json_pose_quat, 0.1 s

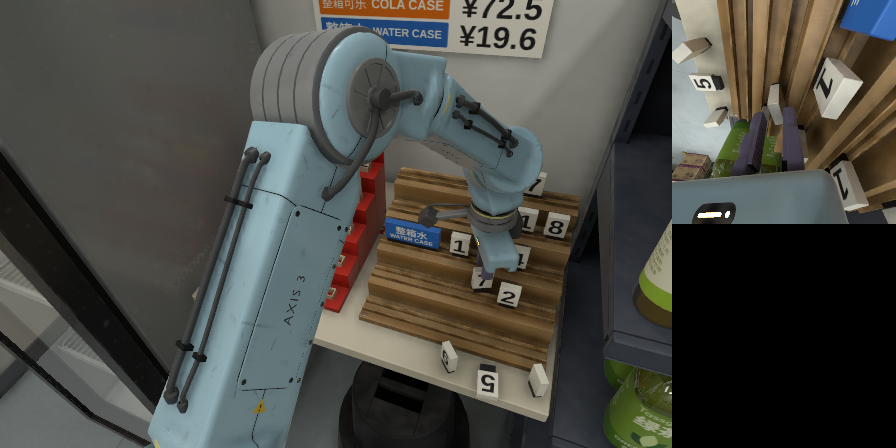R 587 -146 119, -4 -1 -100, 91 40 -4, 20. Base. Camera 78 -176 678, 63 36 -69, 41 -91 -11
{"arm": {"position": [0.587, -0.146, 0.119], "rotation": [0.015, -0.546, -0.838, 0.015], "gripper": 0.020}, "base": [0.000, 0.000, 0.000]}

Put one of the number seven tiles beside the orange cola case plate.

{"arm": {"position": [0.585, -0.146, 0.104]}}
